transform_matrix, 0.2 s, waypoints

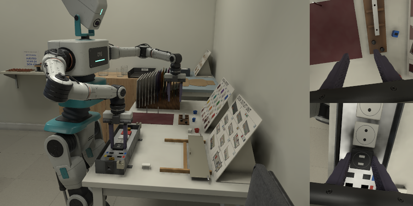R 334 -207 52, 0 0 -100, 98 19 0, 49. L 474 355 150, 0 0 -100, 98 18 0, 60. Base. Camera 822 -1287 579, -27 93 -26, 96 28 1
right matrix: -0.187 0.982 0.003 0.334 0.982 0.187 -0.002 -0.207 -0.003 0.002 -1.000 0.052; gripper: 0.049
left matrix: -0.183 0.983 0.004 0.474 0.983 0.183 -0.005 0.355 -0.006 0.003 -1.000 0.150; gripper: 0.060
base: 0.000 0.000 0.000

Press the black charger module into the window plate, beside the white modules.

right matrix: -0.186 0.983 0.001 0.334 0.983 0.186 -0.004 -0.207 -0.005 0.000 -1.000 0.038; gripper: 0.039
left matrix: -0.183 0.983 0.001 0.475 0.983 0.183 -0.007 0.355 -0.007 0.000 -1.000 0.148
